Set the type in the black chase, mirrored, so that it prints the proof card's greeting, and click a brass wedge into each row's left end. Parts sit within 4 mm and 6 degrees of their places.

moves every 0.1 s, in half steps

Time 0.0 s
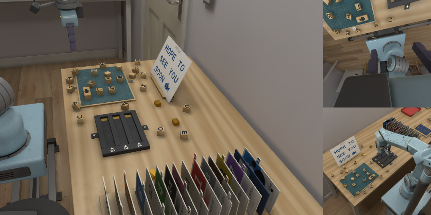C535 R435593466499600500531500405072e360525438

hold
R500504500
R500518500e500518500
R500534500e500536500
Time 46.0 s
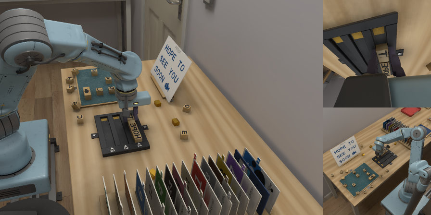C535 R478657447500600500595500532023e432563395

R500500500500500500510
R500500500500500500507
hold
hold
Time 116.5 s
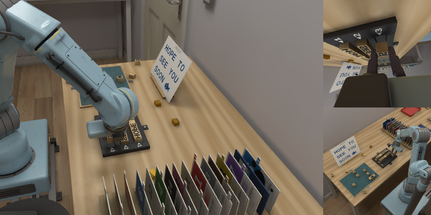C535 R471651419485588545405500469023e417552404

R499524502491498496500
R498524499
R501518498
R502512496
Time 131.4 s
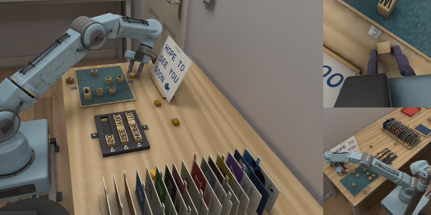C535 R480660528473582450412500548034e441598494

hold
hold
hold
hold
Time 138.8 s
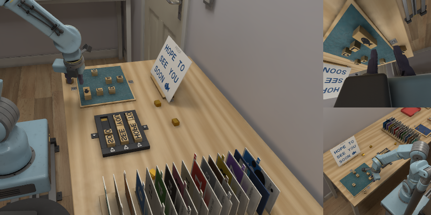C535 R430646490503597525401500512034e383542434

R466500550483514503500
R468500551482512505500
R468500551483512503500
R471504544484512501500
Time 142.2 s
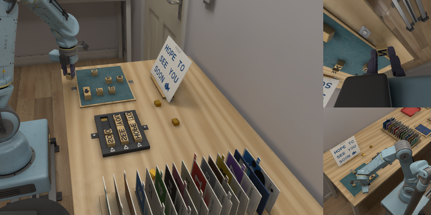C535 R417650510500600500403500526023e397546449

R536456446500488500500
R548478428500484500500
R559490410498480499500
R565496402498478499500
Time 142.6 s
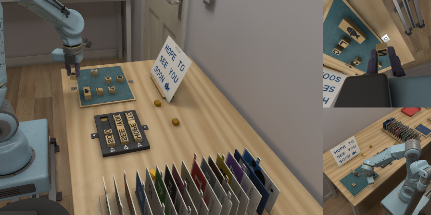C535 R425643497500600501401500516023e390543439

R566502403500478500500
R569502397500476500500
R568500399498476499500
R566500403498478499500
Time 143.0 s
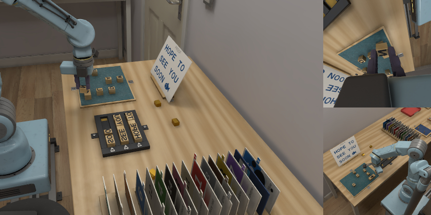C535 R441643472500600501400500497023e388542433

R568500399498478499500
R569500397498476499500
R567502401498476499500
R564504408498480499500
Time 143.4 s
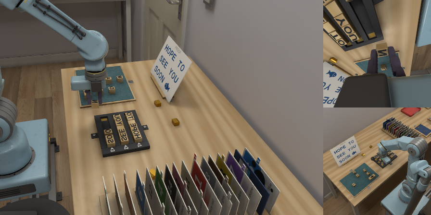C535 R456643450499600500402500479023e393543431

R553512423499482497500
R544520437500486500500
R529526460500490500500
R515528482
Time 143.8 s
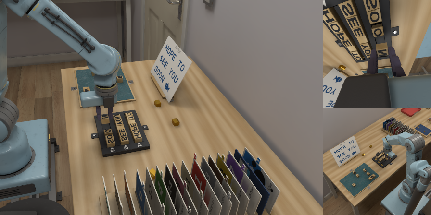C535 R465647436500600501405500469023e401544429

R502518495
R501506498
hold
hold
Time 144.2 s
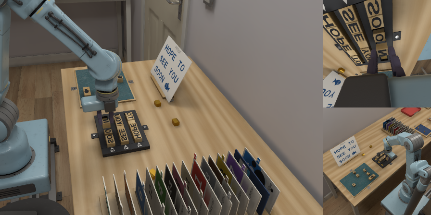C535 R465650435500600500405500469023e403545429

hold
R501510503498500499500
R504522502
R504526500
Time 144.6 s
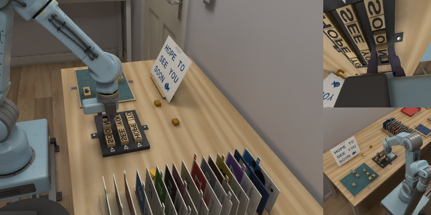C535 R466653435500600499405500469023e405545430

R501522498
R501514494
R504508491
R505504489
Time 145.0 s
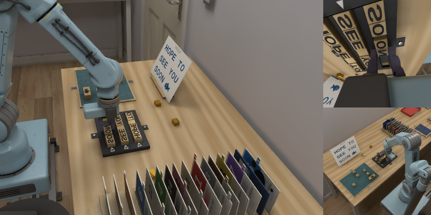C535 R466655434500600500405500469023e408546430

R505502489
R503500493
hold
hold
R500500500500500500510
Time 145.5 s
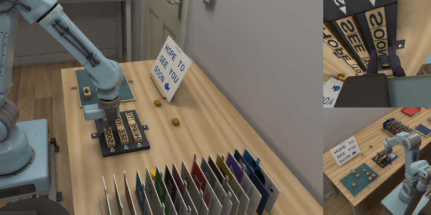C535 R467656433500600500405500469023e408546429

R500500500500500500507
hold
hold
R500498500
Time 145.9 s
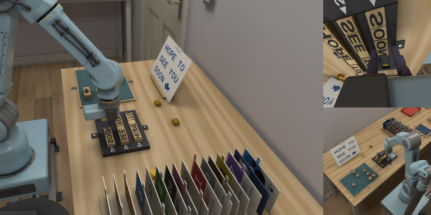C535 R467656433500600500405500469030e408546429

R502486501
R502474505500500500504
R488466525
R475466550
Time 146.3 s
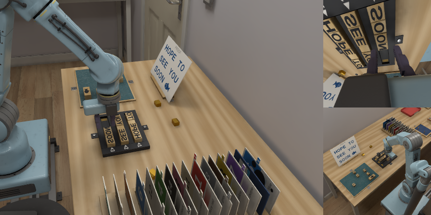C535 R467652434500600500405500469034e404545429

R459478576
R450490596
R443496606
R442498608
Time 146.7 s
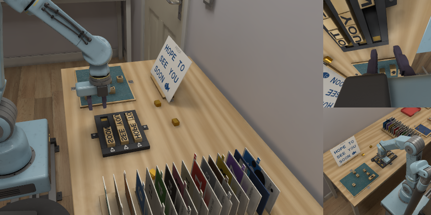C535 R456647455500600499405500469034e396543433

R442500608
R443500606
R449502598
R456506581502498501500
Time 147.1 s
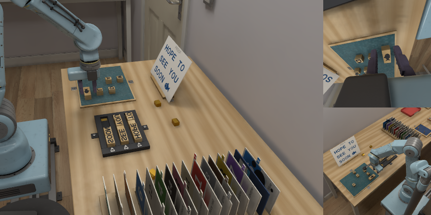C535 R445647475501600499405500469034e395543437

R472510556
R484512535502500501500
R493510516
hold
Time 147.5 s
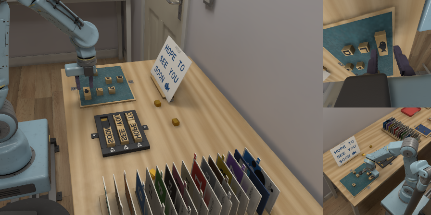C535 R439649486500600500405500468034e397544441

hold
hold
hold
R501512503
R504524506
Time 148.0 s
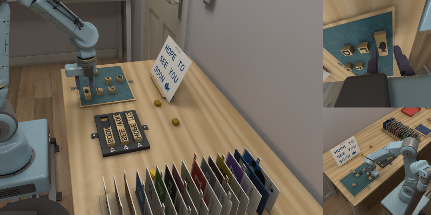C535 R439650487500600500405500468034e398544441

R503526503
R502522501
R500516500
R500510500
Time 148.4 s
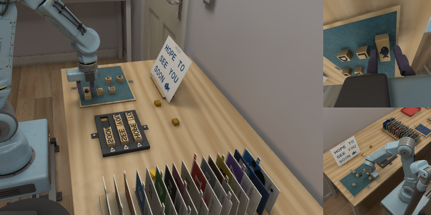C535 R440655487500600500405500468034e401546444

hold
hold
R500500500500500500485
hold
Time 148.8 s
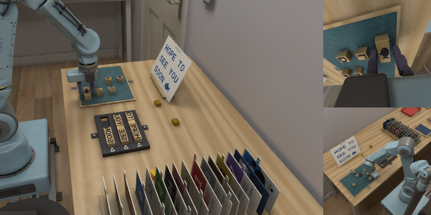C535 R440656487500600500405500468028e402546444

hold
hold
R500496500
R500480500500500500494
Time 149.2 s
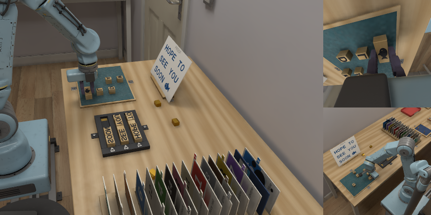C535 R440655487500600500405500468023e401546444

R502462495
R516456470
R534460441
R547474412
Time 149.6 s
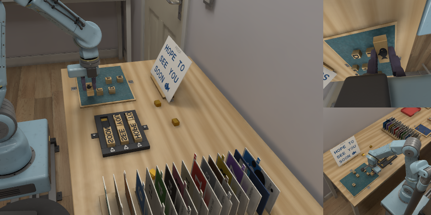C535 R445646478500600500405500468023e395544438

R556490396
R561498385
R560502389
R554506401
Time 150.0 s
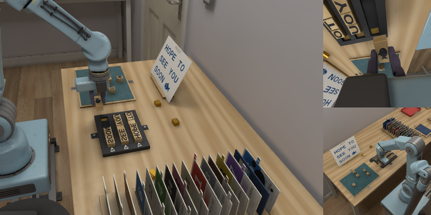C535 R458646453500600501405500468023e396543433

R547514416
R530522443
R517526473
R507518490
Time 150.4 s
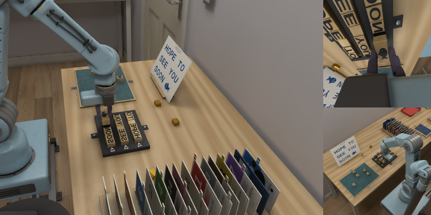C535 R463650443500600500405500468023e402544431

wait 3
R500500500
hold
hold
R501510498
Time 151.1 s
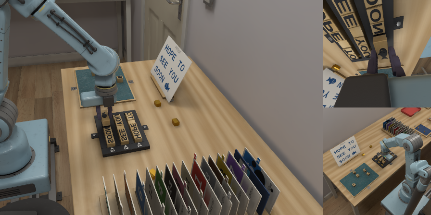C535 R463650443500600500405500468023e402544431

R503520497
R503524497
R501524498
R501518498
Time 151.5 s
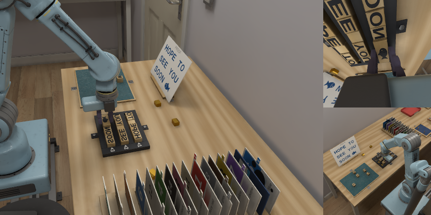C535 R464655442500600500405500469023e406546432

R502512496
R501504498501500498500
R501502498
hold
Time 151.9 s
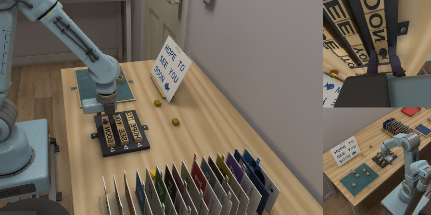C535 R464656442500600500405500469023e407546432

hold
R500500500
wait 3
R500500500500500500510
R500500500500500500507
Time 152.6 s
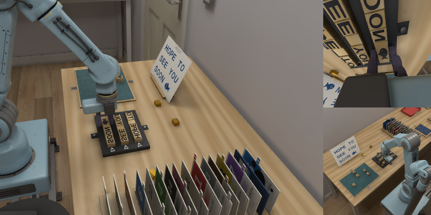C535 R464656442500600500405500469030e407546432

hold
hold
R500496500
R503488499
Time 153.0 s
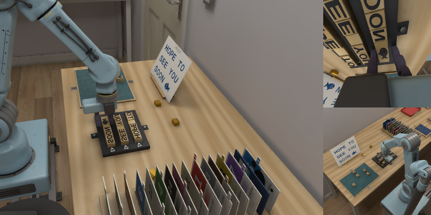C535 R464656442500600500405500469030e407546432

R509474500502504501500
R519456502509514504500
R538452504520528505497
R565468508535548505500
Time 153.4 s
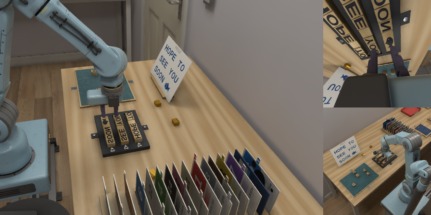C535 R470647442499599511401501484027e405545430

R585484510547564504500
R594494510552570497500
R590498510548566491500
R580500508542558486500
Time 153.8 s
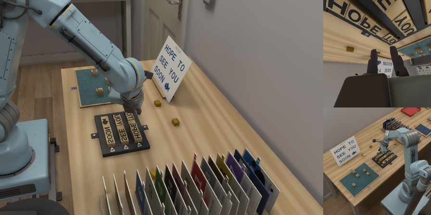C535 R487646444512591540404500529027e416549426

R566500506533550485500e521508472
R561500506532548484500
R552502506527542484500
R543502507520534485500
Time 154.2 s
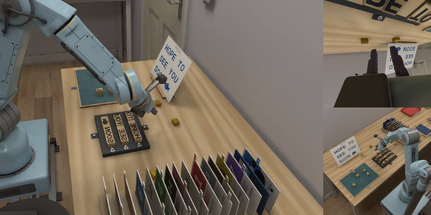C535 R502646446541576551422500563027e420550422

R538500504516530485500
R536502503514528484500
R536500503514528484500
R536504503515528487500e518508513
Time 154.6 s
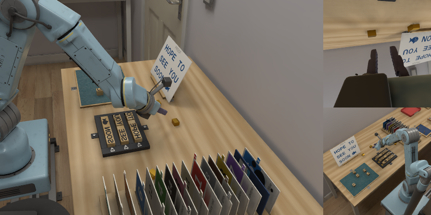C535 R510646446560565547438500578027e423552420

R533508504513526486500e522510530
R533510504512526483500e526512540
R534512502510526483500e528516546
R532516502508524486500e530518545
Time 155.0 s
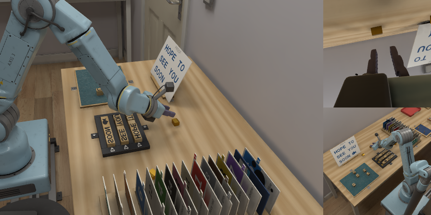C535 R517649447575554539454500589027e429555428

R522522501505518489500
R511522501503510493500
R504514500
R503504499500502500500
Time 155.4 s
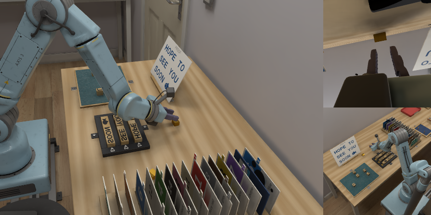C535 R520653447579550535460500592027e434558433

hold
hold
R498500499
hold
hold
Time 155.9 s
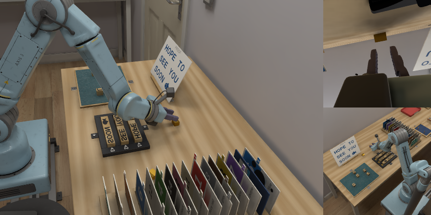C535 R520653447579550534460500592027e434558433

R501490503498486505500
R500482504493472510500e489490453
R497480501492468512500
R497486503490468513500
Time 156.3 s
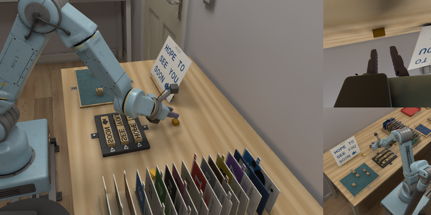C535 R520650448570556545446500584027e432557426

R498494504488466512500
R501496503491468511500
R500498500491468511500e511508496
R497498501489468510500e514508513
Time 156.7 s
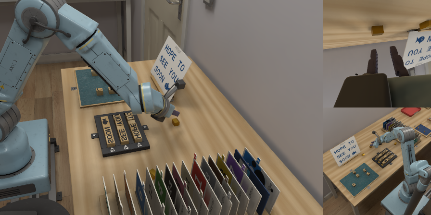C535 R520649448552565555427501568027e434558422

R497498503486464511500e517510525
R496498505482452511500e525516536
R496500505477446512500e533524544
R497502503473440512500e537528550
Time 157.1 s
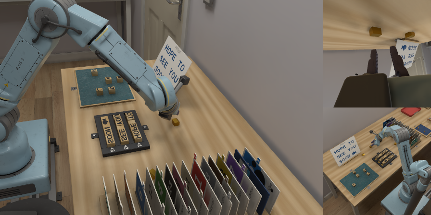C535 R519648449526576559408501540027e439561429

R497502503465428508500e540536556
R498502505459416503500
R497502507456412495500
R496502505457410489500
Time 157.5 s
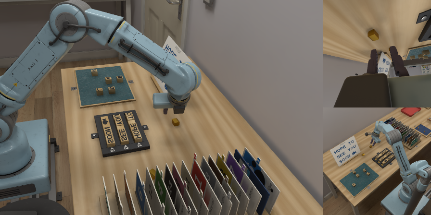C535 R518648449496590544401501490027e446568438

R495502506457406483500
R496502505461406475500
R496500505467408467500
R495500506473408463500
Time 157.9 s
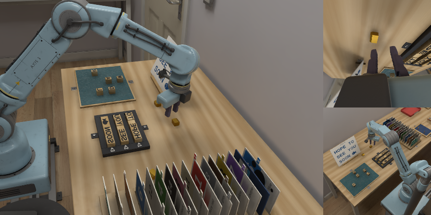C535 R517648450495600505438501422027e443566444

R495502506480408458500
R495504506487408457500
R496506505495412458500
R498512505501418459500
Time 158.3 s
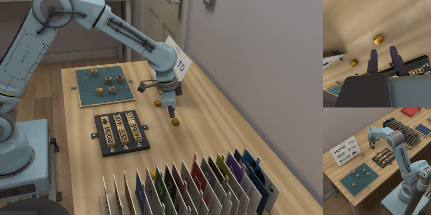C535 R517649452525597502504501400027e433558440

R497520503504436467500
R497526503506454477500
R497520501503476488500
R498508499502492496500
